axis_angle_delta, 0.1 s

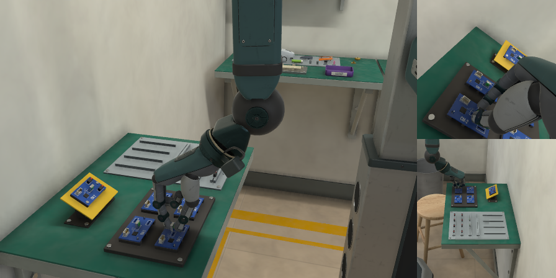R 119 -446 34, 13 -5 -99, -9 -100 4, 0, tips 15 38 124, 16 57 125, 7 44 71. Base. Camera 627 -261 427, -88 -22 -41, -24 97 0

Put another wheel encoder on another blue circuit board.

position: 0.0 0.0 -0.2; gripper: 0.0; thumb: 0.0 0.2 0.0; index: 0.0 -0.1 -0.1; middle: 0.0 0.0 0.1
